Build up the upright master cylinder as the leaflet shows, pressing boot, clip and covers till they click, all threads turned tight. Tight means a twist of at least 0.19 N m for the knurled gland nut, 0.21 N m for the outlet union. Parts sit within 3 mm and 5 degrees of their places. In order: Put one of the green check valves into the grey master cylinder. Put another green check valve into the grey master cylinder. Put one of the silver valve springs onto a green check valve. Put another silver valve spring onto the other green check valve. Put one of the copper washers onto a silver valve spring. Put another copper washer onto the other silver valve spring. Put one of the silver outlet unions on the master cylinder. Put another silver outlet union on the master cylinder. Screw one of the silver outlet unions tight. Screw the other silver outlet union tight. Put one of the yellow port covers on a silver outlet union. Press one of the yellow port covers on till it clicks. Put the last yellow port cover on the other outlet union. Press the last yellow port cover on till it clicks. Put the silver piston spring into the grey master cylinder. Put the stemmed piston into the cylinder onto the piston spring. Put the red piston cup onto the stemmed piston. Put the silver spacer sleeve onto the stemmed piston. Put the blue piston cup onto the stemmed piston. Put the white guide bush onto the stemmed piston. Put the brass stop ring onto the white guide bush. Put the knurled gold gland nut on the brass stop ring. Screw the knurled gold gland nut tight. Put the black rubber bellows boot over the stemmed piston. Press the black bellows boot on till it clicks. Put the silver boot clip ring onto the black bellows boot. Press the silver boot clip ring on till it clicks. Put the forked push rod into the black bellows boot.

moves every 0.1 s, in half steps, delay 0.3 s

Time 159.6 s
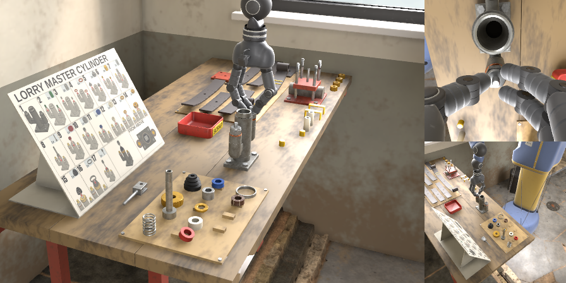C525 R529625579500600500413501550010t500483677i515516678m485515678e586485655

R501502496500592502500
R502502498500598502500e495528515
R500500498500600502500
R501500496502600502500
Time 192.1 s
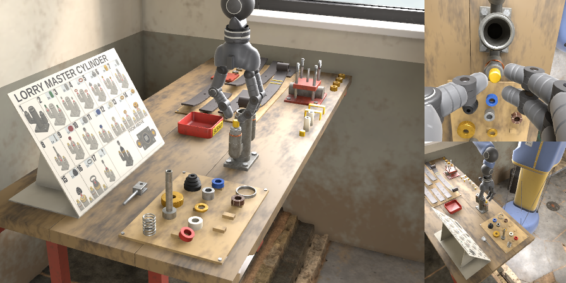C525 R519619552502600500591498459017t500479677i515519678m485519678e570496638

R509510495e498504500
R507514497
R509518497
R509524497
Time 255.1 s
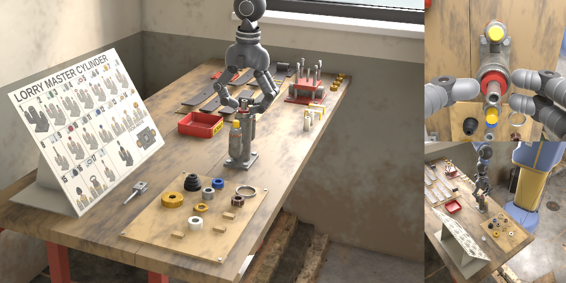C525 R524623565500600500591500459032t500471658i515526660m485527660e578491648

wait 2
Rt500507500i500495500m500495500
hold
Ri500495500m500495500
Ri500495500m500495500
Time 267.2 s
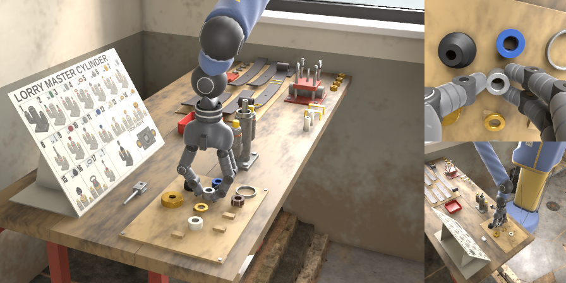C525 R500653516500600500596500474019t500479676i515520678m485520678e551514597

R504404501500506500500
R510396516500506500500e522440526
R517402535500506500500e528438541
R527420559500506500500e531448560
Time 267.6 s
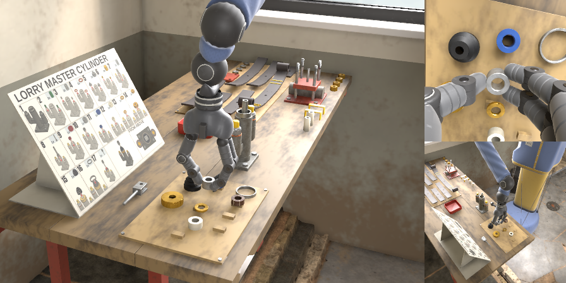C525 R500644515500600500596500472019t500479676i515520678m485520678e553508598

R538440581500508498500
R542454590500508498500
R544462592500506498500
R544464594502506498500e543476586
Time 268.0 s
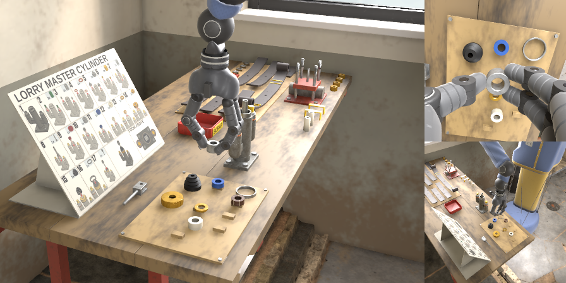C525 R504624523499600500595501468019t500479676i515520678m485520678e559495608

R542464592502506498500e545476582
R540466581500506498500e545482574
R535470572500506498500
R527476557
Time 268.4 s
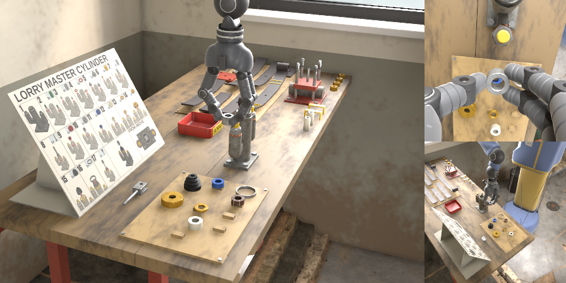C525 R512616543499600500593500463019t500479676i515520678m485520678e568489628

R520480540
R513488520
hold
hold
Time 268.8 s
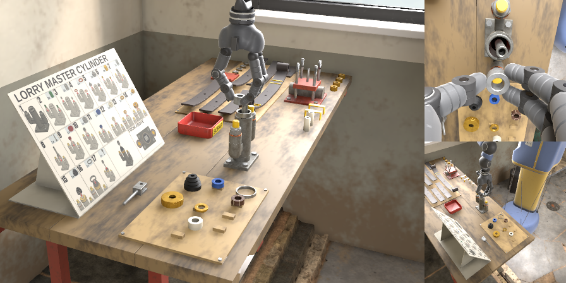C525 R520610559500600499592500460019t500479676i515520678m485520678e578485643

hold
hold
R506498503
R507498505
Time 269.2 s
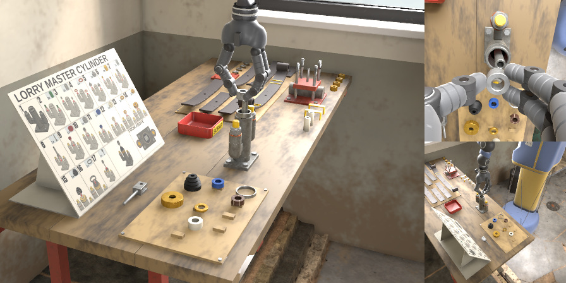C525 R521609562500600500592500460019t500479676i515520678m485520678e580485645

R507498507
R507498507
R509498508
R509498506
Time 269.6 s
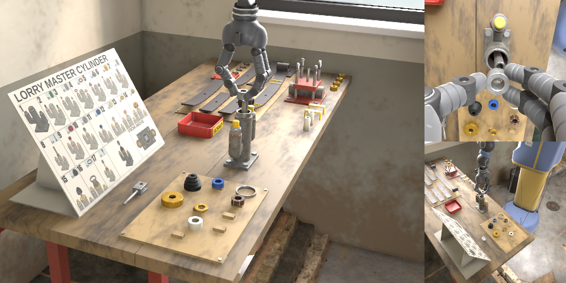C525 R522609563500600500592500460019t500479676i515520678m485520678e580485646

R507500505
R505502505
R504504501
R502504498
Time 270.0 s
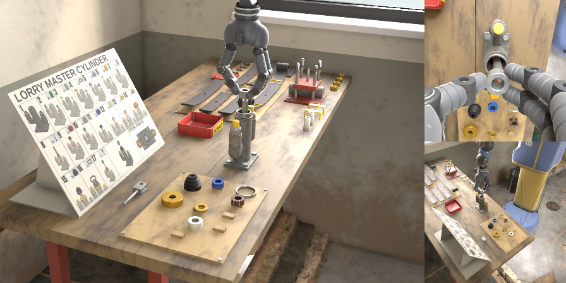C525 R523609565500600500592500460019t500479676i515520678m485520678e581485648

R502502498
R502502498
R502502498
R502504498
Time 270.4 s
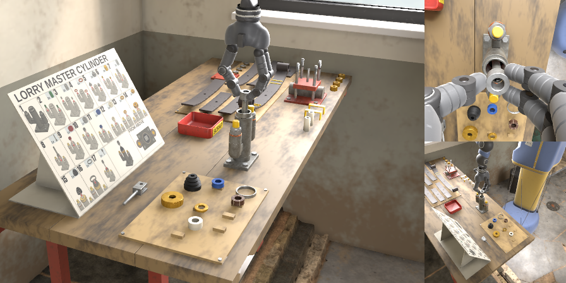C525 R523610565500600500592500460019t500479676i515520678m485520678e581486649

R502506498
R502508498
R500508498
R501508496
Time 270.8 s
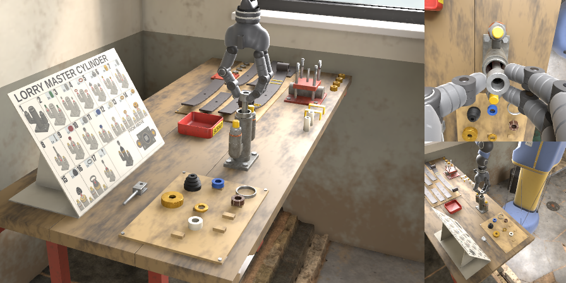C525 R523611566500600500592500460019t500479676i515520678m485520678e581486649

R501508496
R500508498e495504495
R500508498
R501508496
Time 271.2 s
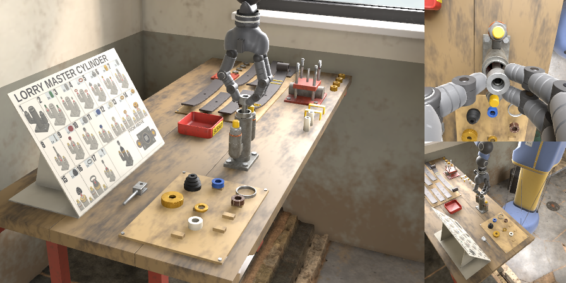C525 R523614565500600500592500460019t500479676i515520678m485520678e580488649

R502508498
R502508498
R500508498
R501508496
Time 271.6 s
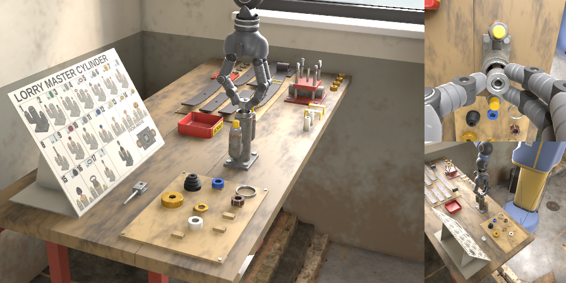C525 R523616565500600500592500460019t500479676i515520678m485520678e579488648

R502504498
R502500498
hold
hold
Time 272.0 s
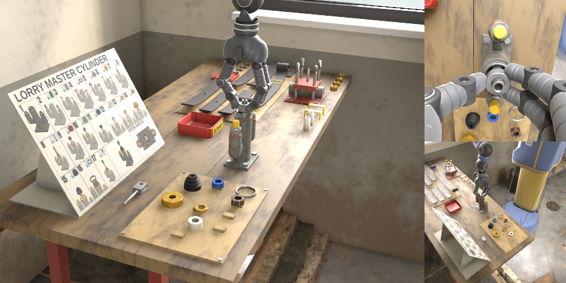C525 R523618565500600500592500460019t500479676i515520678m485520678e579490648

Rt500501501i500498500m500499500
Rt500488504i500513503m500513503
Rt500458507i500539506m500539506
Rt500443503i500558503m500559503
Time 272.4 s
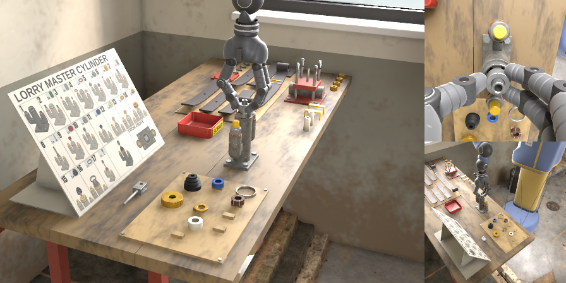C525 R523619565500600500592500460019t500479676i515520678m485520678e579490648

Rt500448496i500554496m500554496
Rt500468492i500532494m500532494
Rt500484495i500517495m500516495
Rt500495499
